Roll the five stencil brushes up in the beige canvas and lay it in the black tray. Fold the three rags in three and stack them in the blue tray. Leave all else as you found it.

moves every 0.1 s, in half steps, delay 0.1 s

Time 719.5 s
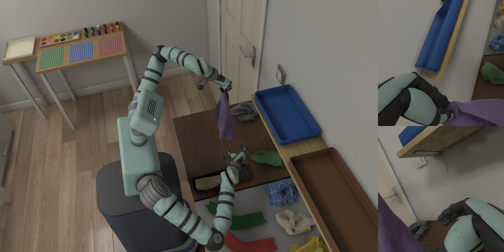C550 R531828479474534590595491530054t513506605i518573605m504573605e496823363 L522770525511597524403506523000t513471605i518459605m506459606e443743572

L492496497517526509500
L492498497517528509500
L490498497517528509500e505496495
L490498497515526508500
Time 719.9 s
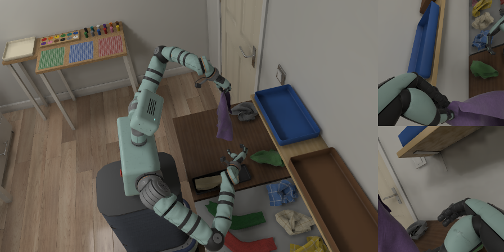C550 R531828479474534590595491530054t513506605i518573605m504573605e496823363 L520770525511593535411493545000t513471605i518460605m506459606e444743571

L490496497513528506500
L492498497513528506500
L492498497513528506500
L492498499513530506500
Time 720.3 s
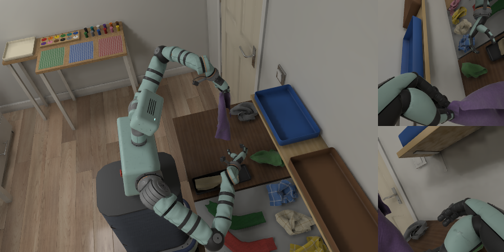C550 R531828479474534590595491530054t513506605i518573605m504573605e496823363 L519770524514590541421485560000t513471605i518460605m506459606e445744571

L490498499511530506500
L490498497511528506500
L490496497513528506500
L492496497513530506500
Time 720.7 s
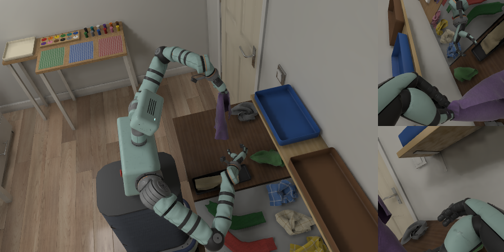C550 R531828479474534590595491530054t513506605i518573605m504573605e496823363 L518770524520587546437476574000t513471605i518460605m506459606e446745571

L492498497511530506500
L490498499511528506500
L490498499513528506500
L490498499513530506500
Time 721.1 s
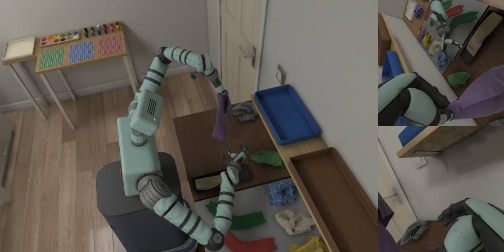C550 R531828479474534590595491530054t513506605i518573605m504573605e496823363 L517770524527583548456466583000t513471605i518460605m506459606e447746571

L492498497511530506500
L492498497511526506500
L494498499508516503500
L496496499
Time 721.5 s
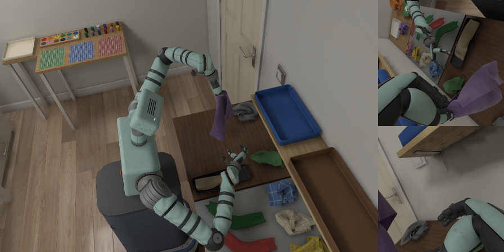C550 R531828479474534590595491530054t513506605i518573605m504573605e496823363 L516770523534580549476457587000t513471605i518460605m506459606e448746571

hold
hold
hold
hold
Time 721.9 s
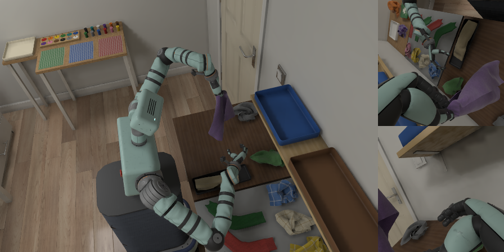C550 R531828479474534590595491530054t513506605i518573605m504573605e496823363 L516770524535580549477457587000t513471605i518460605m506459606e449746570

hold
hold
hold
hold
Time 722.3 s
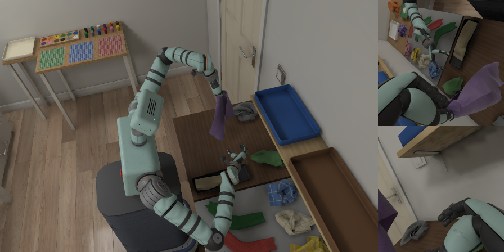C550 R531828479474534590595491530054t513506605i518573605m504573605e496823363 L516770524535580549477457587000t513471605i518460605m506459606e449746570

hold
hold
hold
hold
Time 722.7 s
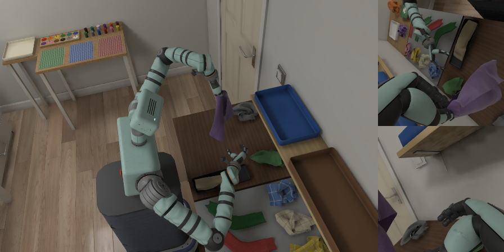C550 R531828479474534590595491530054t513506605i518573605m504573605e496823363 L516770524535580549477457587000t513471605i518460605m506459606e449746570

hold
hold
hold
hold
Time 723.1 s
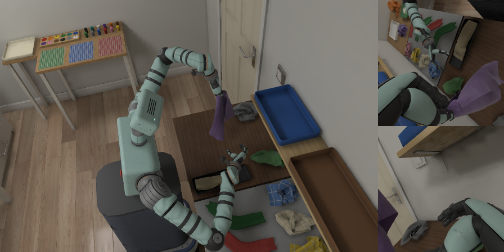C550 R531828479474534590595491530054t513506605i518573605m504573605e496823363 L516770524535580549477457587000t513471605i518460605m506459606e449746570

hold
hold
hold
hold
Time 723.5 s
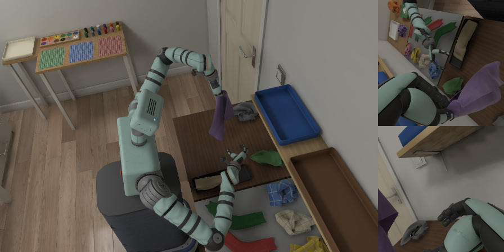C550 R531828479474534590595491530054t513506605i518573605m504573605e496823363 L516770524535580549477457587000t513471605i518460605m506459606e449746570

hold
hold
hold
hold
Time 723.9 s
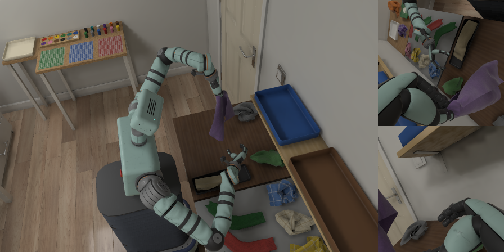C550 R531828479474534590595491530054t513506605i518573605m504573605e496823363 L516770524535580549477457587000t513471605i518460605m506459606e449746570

hold
hold
hold
hold
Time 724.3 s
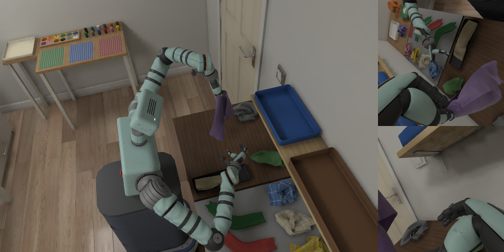C550 R531828479474534590595491530054t513506605i518573605m504573605e496823363 L516770524535580549477457587000t513471605i518460605m506459606e449746570

hold
hold
hold
hold
